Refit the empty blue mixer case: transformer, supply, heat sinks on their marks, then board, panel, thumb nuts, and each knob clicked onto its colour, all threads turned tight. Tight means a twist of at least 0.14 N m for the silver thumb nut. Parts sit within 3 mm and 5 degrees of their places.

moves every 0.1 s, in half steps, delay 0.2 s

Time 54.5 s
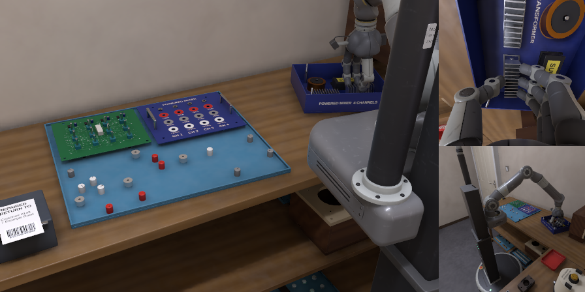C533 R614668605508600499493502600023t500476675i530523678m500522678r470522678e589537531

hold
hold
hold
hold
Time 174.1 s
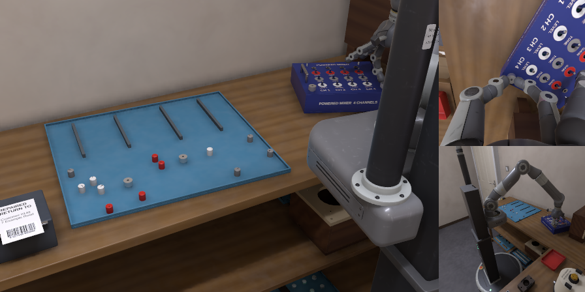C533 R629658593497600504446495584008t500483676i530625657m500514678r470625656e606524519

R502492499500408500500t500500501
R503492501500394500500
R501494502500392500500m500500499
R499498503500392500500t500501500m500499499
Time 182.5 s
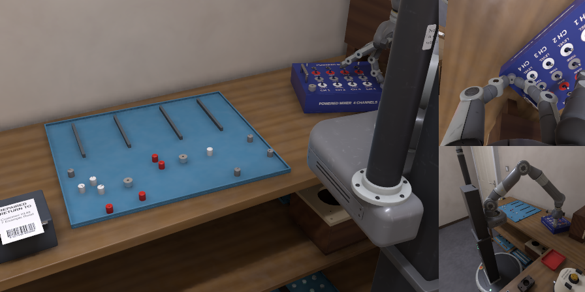C533 R629658592496600503432495573008t500483676i530625657m500515678r470625656e607524519

hold
Rm500501502
R502502499500476500500
R502496499498432501500
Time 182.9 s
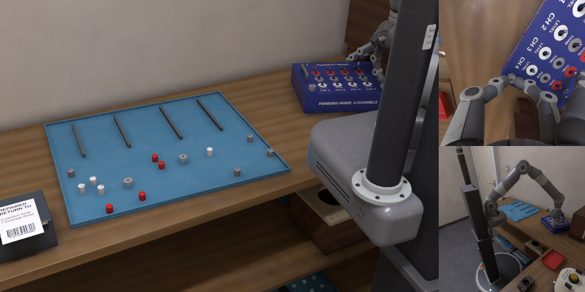C533 R629658593498600504447496584008t500483676i530625657m500514678r470625656e605524520

R502492499498402501500
R501494502500392500500
R499496503500392500500m500499499
R499500503500392500500
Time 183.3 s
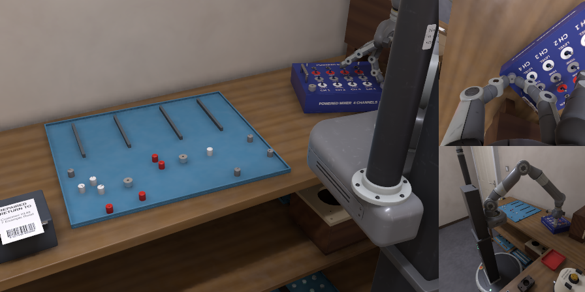C533 R629657592496600502415496552009t500483676i530625657m500515679r470625656e610524518

R501504502500390500500
R500510500500390500500
R498514501500416500500
R500512500500504500500e495504506
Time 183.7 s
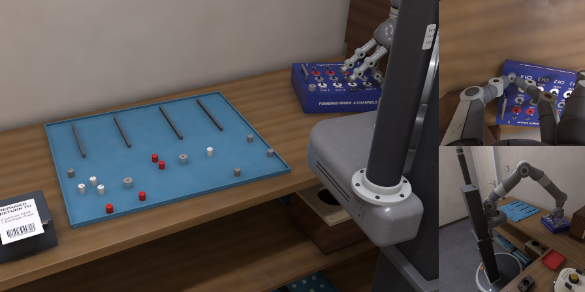C533 R629657593496600498405496470008t500483676i530625657m500514679r470625656e619526518

R502512499500584500500e471496508
R502510499500614500500e466494506
R501510497500618500500e463494506
R501510497500618500500e458496507
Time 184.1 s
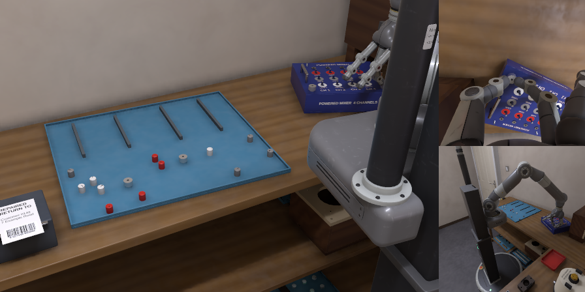C533 R629658593496600498406496465008t500483676i530625657m500514678r470625656e619527519

R501510497500618500500
R499508498500614500500
R499506498500590500500m500501501
R500498500499510498500
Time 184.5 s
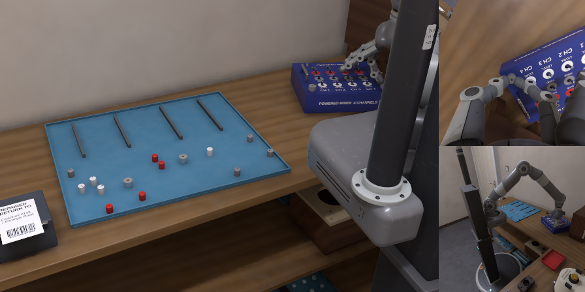C533 R629658593496600502414495551008t500483676i530625657m500514678r470625656e610525519

R502492499499430498500
R503492501500398500500
R501494502500392500500
R499498503500390500500m500499500
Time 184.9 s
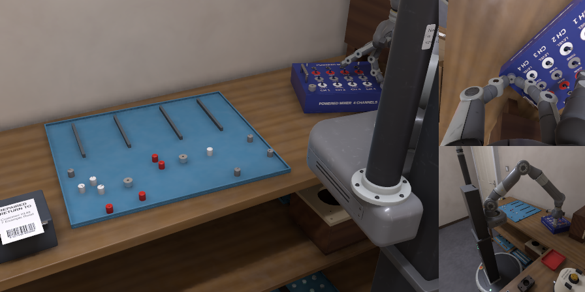C533 R629657592497600502419496559009t500483676i530625657m500515678r470625656e609524519

R499500503498392501500
R501508502500390500500
R500516500500394500500
R500514500500466500500
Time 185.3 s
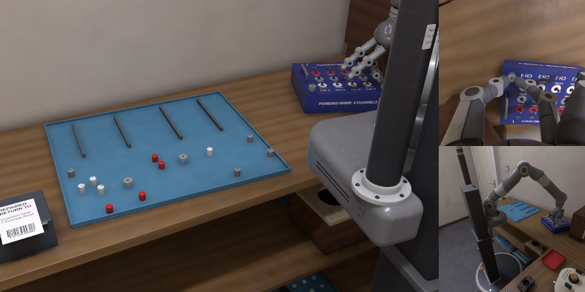C533 R629657593496600499402496479008t500483676i530625657m500515678r470625656e618526518

R502512499500560500500e478500507
R501512497500606500500e462494509
R501512497500618500500m500501501
R501512497500618500500
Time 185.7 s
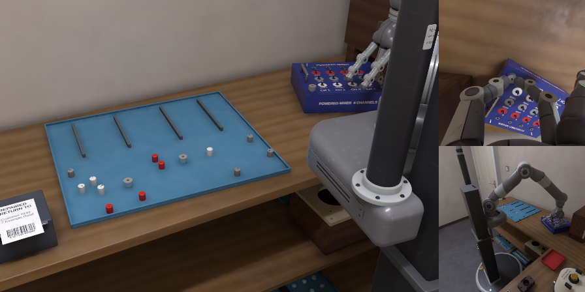C533 R629658593496600498410496457007t500483676i530625657m500514677r470625656e620527518

R501510497497618499500
R501510497497616499500
R501508497500610500500
R501502497500546500500m500502502
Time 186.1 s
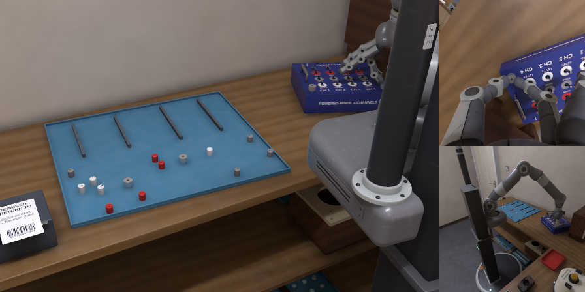C533 R629658593496600502410495543008t500483676i530625657m500514677r470625656e612525519

R501494497499456498500
R500492500500406500500
R501494502500392500500
R501498502500390500500m500499499
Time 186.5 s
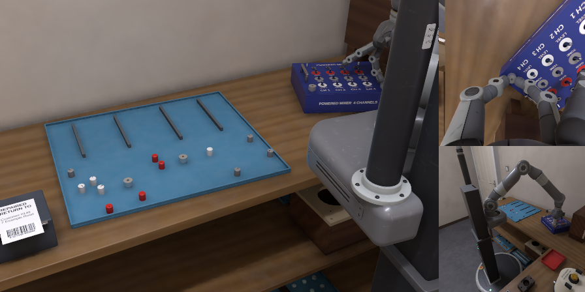C533 R629658592497600502424496565009t500483676i530625657m500516679r470625656e609524519

R499500503500392500500e528508498
R501504502500392500500
R498512501500388500500
R499514503500432500500
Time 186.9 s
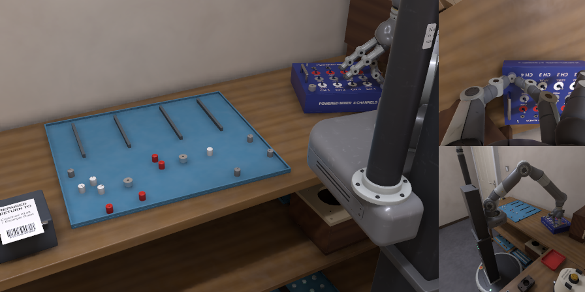C533 R629657593496600499401496487008t500483676i530625657m500515678r470625656e617525518

R500510500500524500500
R501512497500592500500
R501510497500616500500m500499501
R501510497500618500500
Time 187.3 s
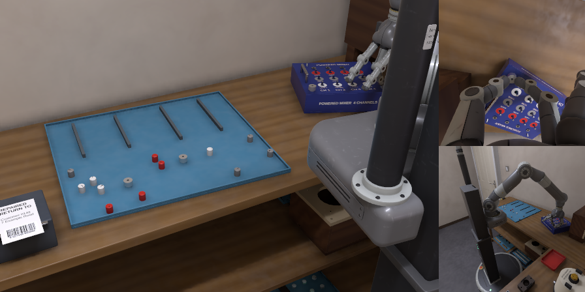C533 R629658593497600498414496450009t500483676i530625657m500515677r470625656e620527518

R501510497500618500500
R501510497498616501500
R501510497498614501500
R501504497499578498500
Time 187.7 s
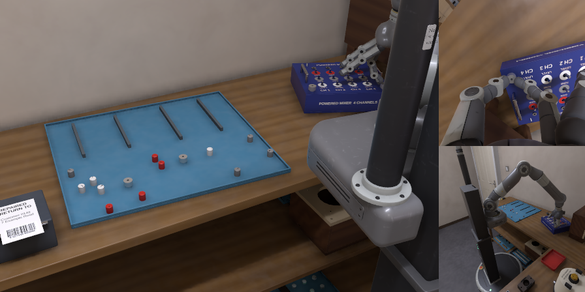C533 R629658593496600502406495534008t500483676i530625657m500515677r470625656e613525519

R501496497499492498500m500500502e492496498
R502492499500422500500
R501492502500394500500
R501496502500390500500m500500499
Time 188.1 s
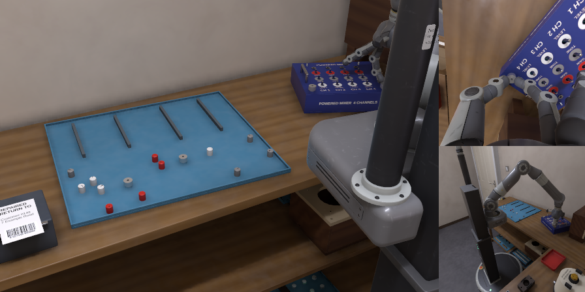C533 R629658592497600503430496571009t500483676i530625657m500515678r470625656e607524519

R498500501500392500500
R498502501500392500500m500500499
R501508502500388500500
R501516502500402500500
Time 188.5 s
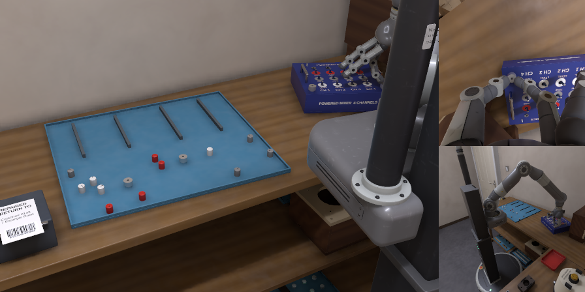C533 R629657593496600500400496496008t500483676i530625657m500514678r470625656e616525518

R500514500500486500500
R501512497500574500500
R501512497500610500500e462496509
R502512499500618500500
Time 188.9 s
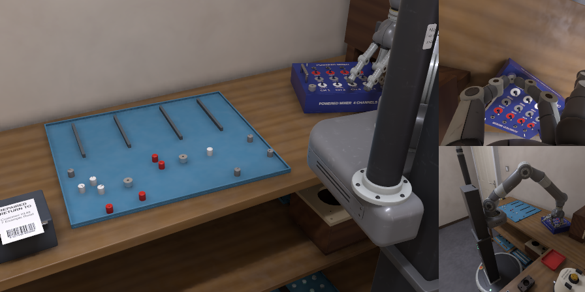C533 R629658593497600498417496444008t500483676i530625657m500515677r470625656e621527518

R501512497500618500500
R501512497500616500500
R499510498497616499500m500501502
R499508498497604499500
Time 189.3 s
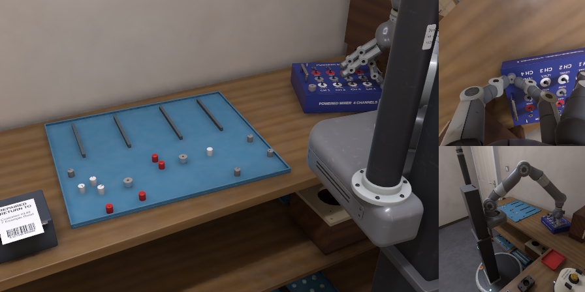C533 R629658593496600502403495526008t500483676i530625657m500514677r470625656e613525519

R502502499500528500500
R502494499500442500500m500501502
R502492499500400500500
R500494500500392500500
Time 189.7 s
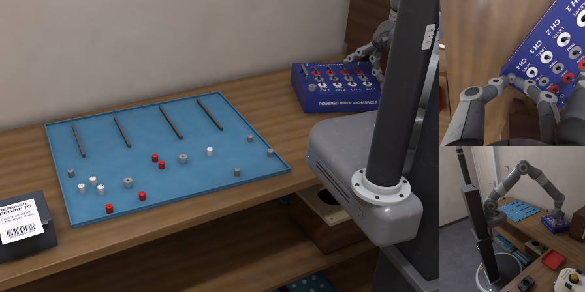C533 R629658593497600503434495575008t500483676i530625657m500514678r470625656e607524519

R499498503500392500500m500500499
R499500503500390500500e527508501
R501506502500390500500m500500499
R498514501500390500500
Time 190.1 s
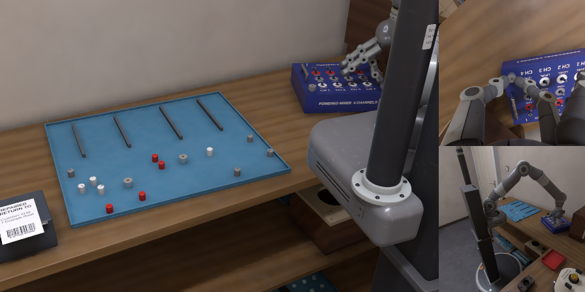C533 R629657593496600500400496504008t500483676i530625657m500515679r470625656e616525518

R500516500500448500500
R500510500500542500500
R499510498500600500500
R499510498500618500500m500499501
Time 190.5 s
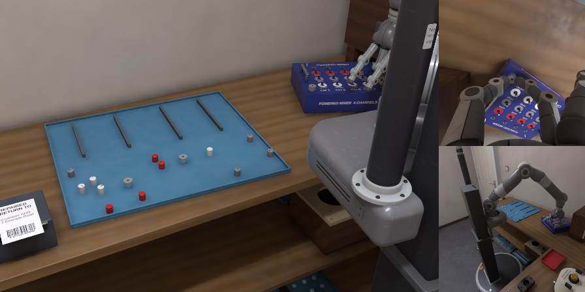C533 R629658593497600497420496441009t500484676i530625657m500515678r470625656e621527519

R501510497500618500500
R501510497500618500500t500499501
R499508498500616500500
R499508498500614500500
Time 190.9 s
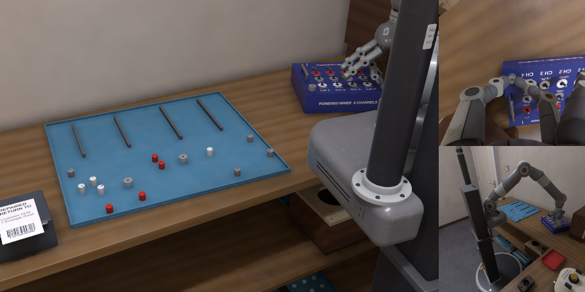C533 R629658593496600501402496517008t500484676i530625657m500515678r470625656e614525519

R501508497500588500500
R501508497500542500500
R502508499498512501500
hold
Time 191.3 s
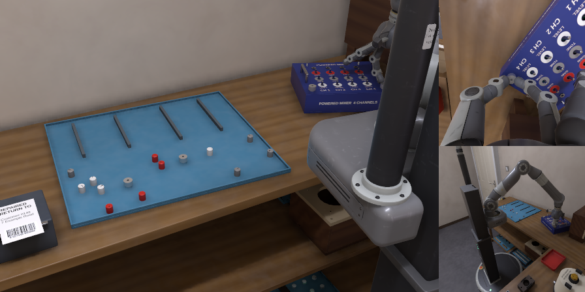C533 R629658592497600504443495582008t500483676i530625657m500515678r470625656e606524520

hold
R502498499499456498500e509500499
R502492499499408498500
R500492500500392500500
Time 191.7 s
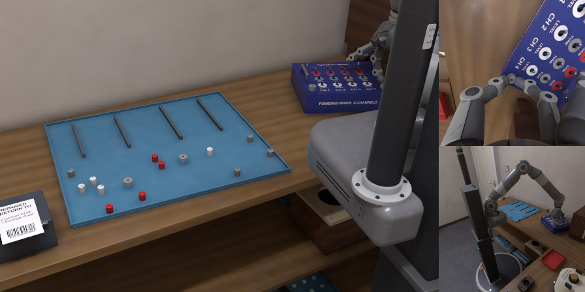C533 R629658593497600504446495584009t500483676i530625657m500515678r470625656e606524520

R501494502501392502500
R501498502500390500500t500501499
R499502503500388500500
R499508503500388500500
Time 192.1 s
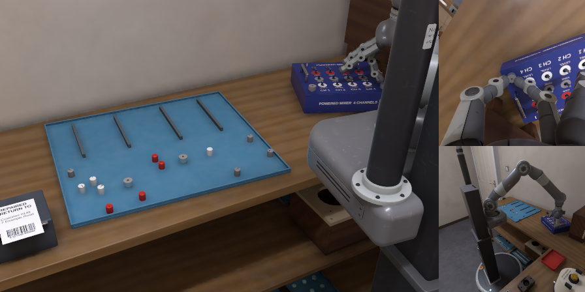C533 R629657592496600501403496523009t500482676i530625657m500514679r470625656e613524518

R500514500500392500500
R500514500500466500500
R502510499500560500500e478500507
R502512499500606500500e462496509
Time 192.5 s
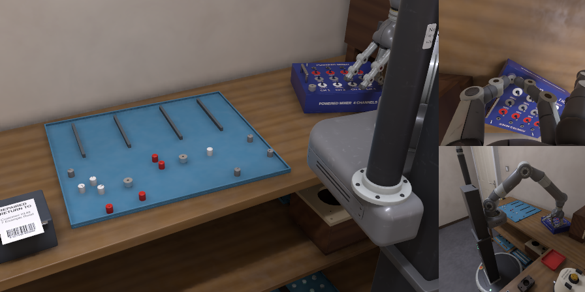C533 R629658593497600497419496441007t500483676i530625657m500514678r470625656e621527518

R500510500500616500500t500500501
R502510499500618500500
R501510497500618500500
R501510497500616500500m500501500
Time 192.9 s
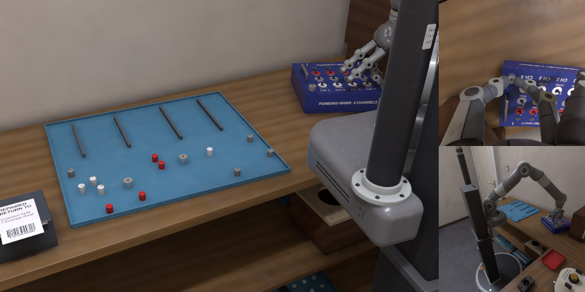C533 R629658593496600500400496499008t500483676i530625657m500514678r470625656e615526519

R499508498500612500500t500499500
R500502500499546498500
R500492500499454498500m500500501
R503490501500404500500
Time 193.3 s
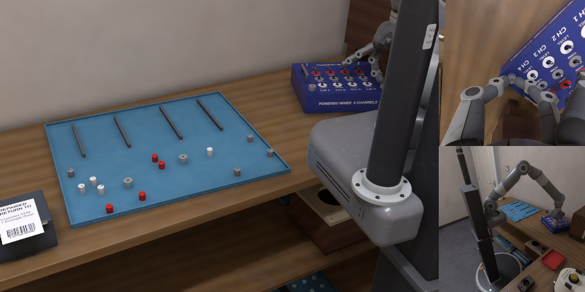C533 R629658592497600504435495576008t500484676i530625657m500515677r470625656e607524520

R503492501500394500500
R500498500498390501500
R499500503500388500500e532510500
R499506503500388500500
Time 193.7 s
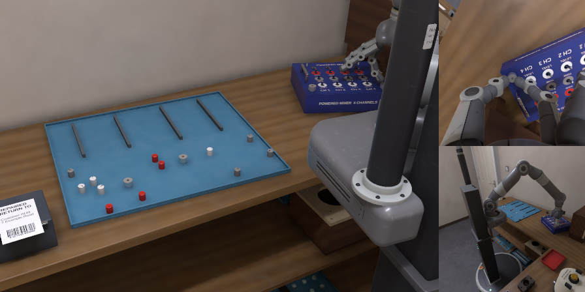C533 R629657592496600501405496529009t500483676i530625657m500515678r470625656e613524518

R498514501500386500500
R501516502500438500500
R500510500500534500500
R499508498500596500500t500501500m500498499
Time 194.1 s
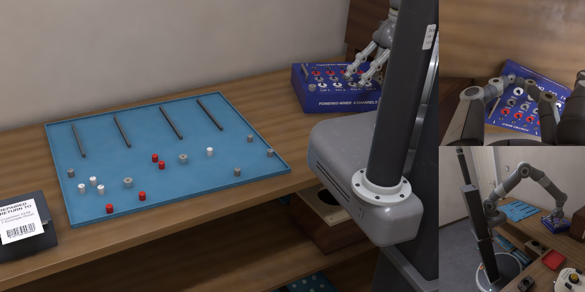C533 R629658593497600498417496445009t500483676i530625657m500515678r470625656e620527518

R501508497500616500500t500501500
R501508497500618500500m500498500
R501508497500618500500
R499506498500618500500
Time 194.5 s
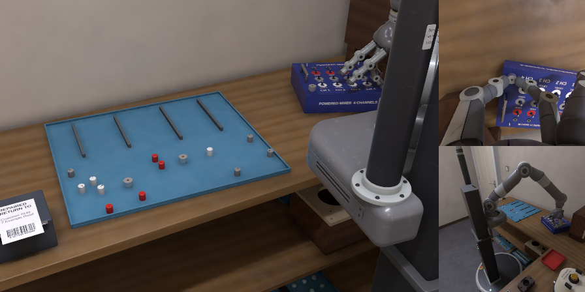C533 R629659593496600500400496493010t500483676i530625657m500516678r470625656e616526519

R499506498500614500500m500497500e450498508
R499502498500570500500
R499494498500482500500m500497500
R502490499500416500500
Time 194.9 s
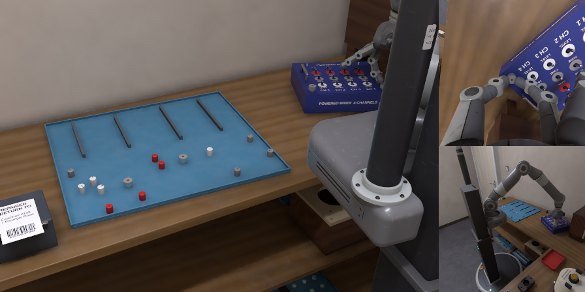C533 R629659593497600503431496572010t500483676i530625657m500516678r470625656e607525520

R503492501500394500500t500502500
R501496502500390500500t500501500m500500499
R499500503500388500500m500501500
R499502503500388500500t500499500
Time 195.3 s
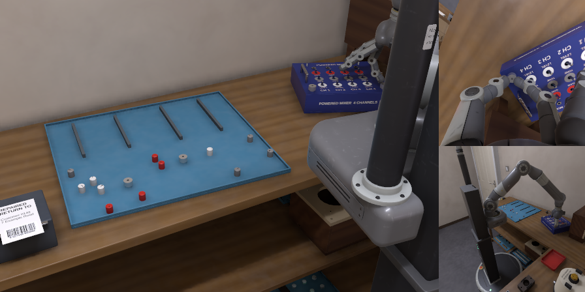C533 R629657592496600501407496535007t500483676i530625657m500513678r470625656e612524518

R499510503500386500500
R498516501500416500500e520514508
R500512500500504500500e493504507
R501512497500582500500
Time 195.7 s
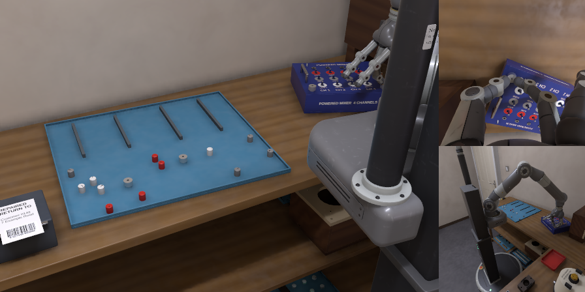C533 R629658593497600498413496450007t500483676i530625657m500514678r470625656e620527518

R502512499500614500500m500501501
R503512498498620501500
R501512497498618501500t500501500
R501510497499618498500m500502502
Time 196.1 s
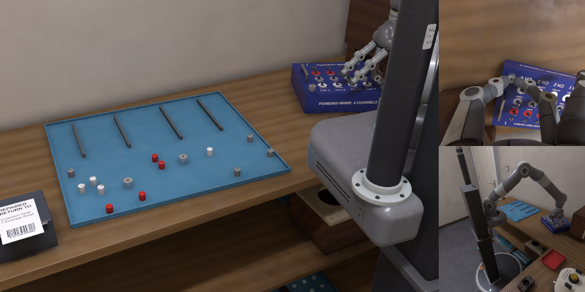C533 R629658593496600500401496486008t500483676i530625657m500514677r470625656e617526519

R501510497499616498500
R501506497500592500500
R501498497500510500500
R502492499499430498500m500502502e518498495
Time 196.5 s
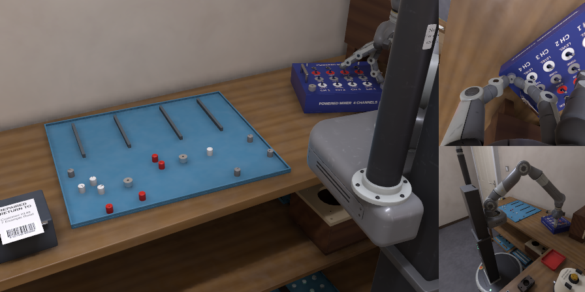C533 R629658593497600503426495568008t500483676i530625657m500514677r470625656e608525520

R501492502500396500500e531502496
R499496503500390500500m500499500
R501500502500390500500m500498499
R501500502500388500500
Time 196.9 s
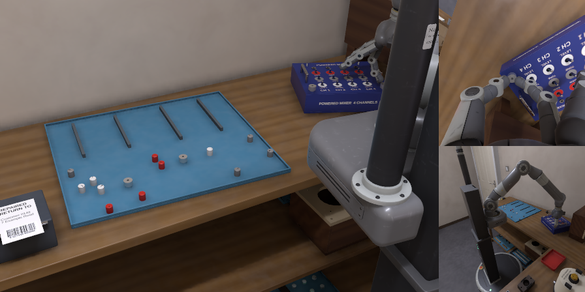C533 R629657592496600502409496541009t500484676i530625657m500516679r470625656e610524519

R500508500500386500500m500499499
R498516501500398500500
R499514503500476500500
R502512499500566500500
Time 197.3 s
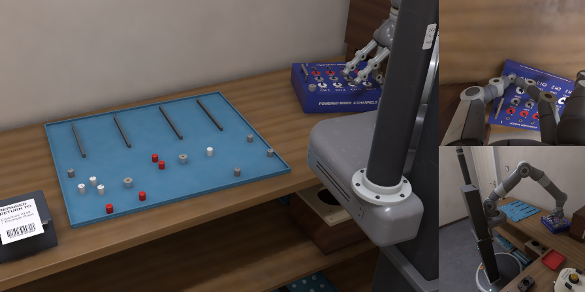C533 R629658592496600498410496456008t500484676i530625657m500514678r470625656e619526518

R501512497500608500500t500499500
R500510500500616500500
R500510500500618500500
R499508498500618500500e451496509
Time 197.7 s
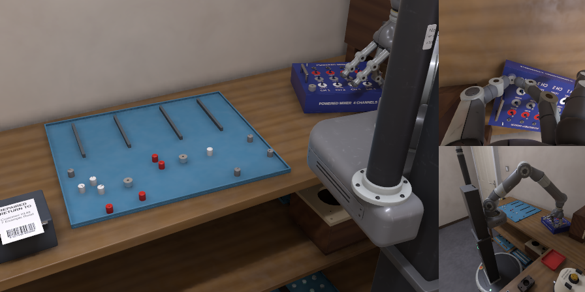C533 R629658592496600499402496480008t500483676i530625657m500515677r470625656e617526519

R498508497500616500500
R500506500500608500500t500502500
R500498500500538500500m500497501
R500488500500448500500
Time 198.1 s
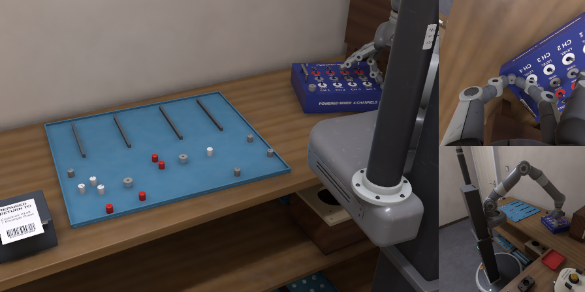C533 R629659592496600503422495562011t500481676i530625657m500516678r470625656e608525520

R503488501500404500500t500503499m500496499
R503494501500392500500
R501500502500390500500t500501500m500500499
R499500503500388500500
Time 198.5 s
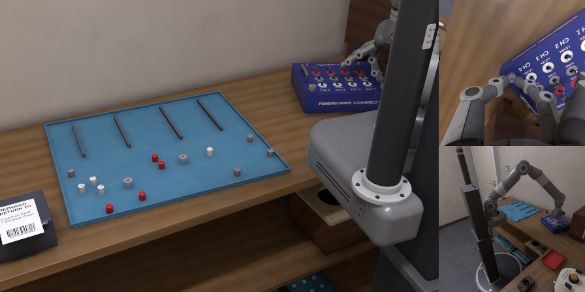C533 R629657592496600502412496547008t500483676i530625657m500514679r470625656e610524519

R499504503500386500500t500499500m500502500
R498514501500388500500
R498516501500448500500
R502510499500542500500e483500507
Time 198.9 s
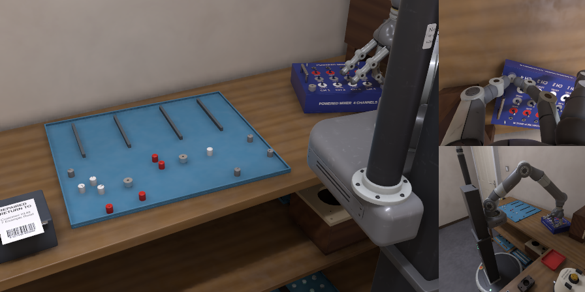C533 R629657593496600498407496463007t500484676i530625657m500514678r470625656e619526518

R501512497500600500500e464496508
R499510498500616500500
R500510500500618500500t500501500m500500502
R501510502499618498500
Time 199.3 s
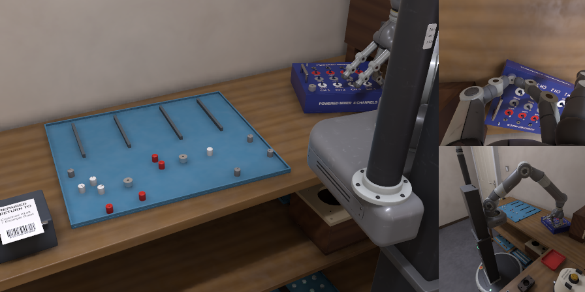C533 R629658592496600499404496473009t500482676i530625657m500514677r470625656e617526519

R499506498499618498500
R499506498500618500500t500502500
R500506500500588500500m500497500
R500504500500540500500m500496499
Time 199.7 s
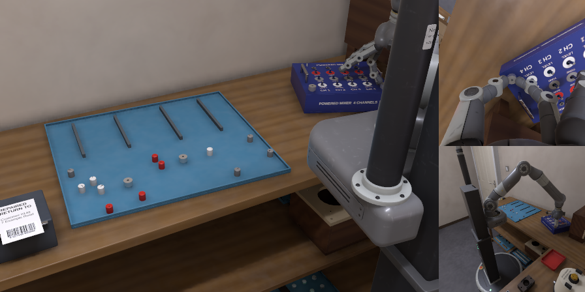C533 R629659592496600502418496557012t500482676i530625657m500517679r470625656e609525520

Rt500503500m500495499
Rt500504499m500494498
Rm500493498
R500498500500474500500
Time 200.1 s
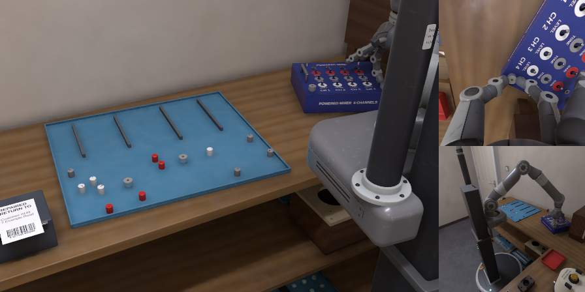C533 R629659592497600503446496584013t500482677i530625657m500518680r470625656e604525520

R500490500500428500500m500492497
R500488500500400500500m500492497
R500492500500392500500t500503499m500494498
R501498502500390500500t500499500m500499500e532506497
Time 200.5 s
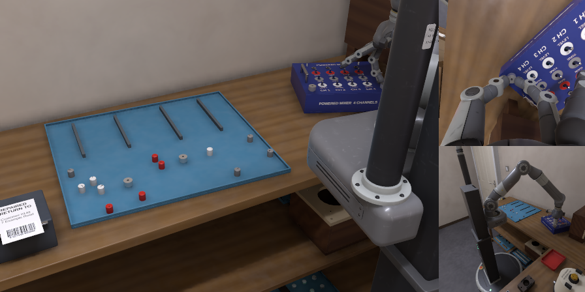C533 R629658592497600502419496559006t500484676i530625657m500513678r470625656e608525519

R501500502500390500500m500503501
R499504503500388500500m500504501
R499512503500386500500
R501516502500432500500
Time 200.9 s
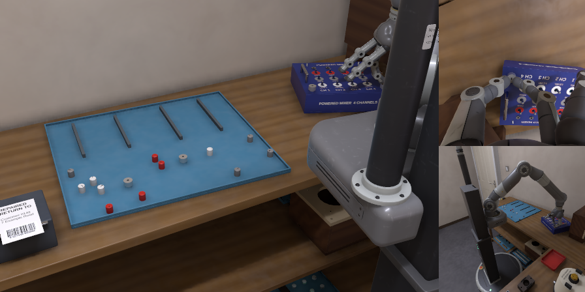C533 R629657593496600499403496477005t500484676i530625657m500512678r470625656e615525518

R502512499500524500500
R501512497500592500500m500501501
R501512497500614500500
R500512500500618500500m500501502
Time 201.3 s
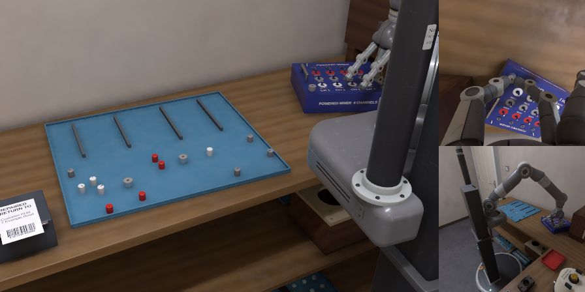C533 R629658593496600498409496459007t500483676i530625657m500514677r470625656e619527519

R501512502500620500500
R500510500500618500500m500501502e451498509
R499508496500618500500e446498510
R499496498500596500500t500492500m500508500
